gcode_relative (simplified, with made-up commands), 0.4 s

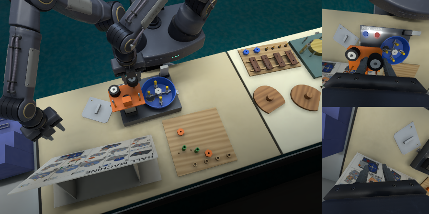R 455 -502 183, 0 0 -100, -49 87 0, 41. L 337 -179 229, 0 0 -100, -1 100 0, 43. Base. Camera 781 -185 913, -40 11 -91, 27 96 0

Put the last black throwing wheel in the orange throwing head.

T2 G91 G1 X1.3 Y-1.0 Z-16.6 A0.0 B0.0 C0.0 S33.6
